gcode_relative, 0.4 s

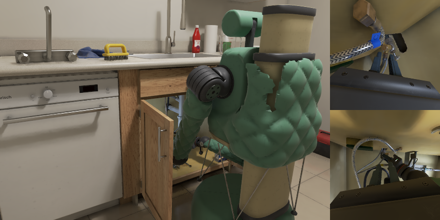R 723 -170 93, 92 12 -38, -24 93 -27, 20. L 925 -139 57, 73 -53 -43, 68 46 57, 21. Base. Camera -733 950 906, 82 -51 -28, -53 -85 1

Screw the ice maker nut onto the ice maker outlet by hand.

T2 G91 G1 X0.2 Y0.0 Z-0.7 A2.2 B3.3 C-3.1 S7.4
M100 (base) 0.1 0.1 0.1
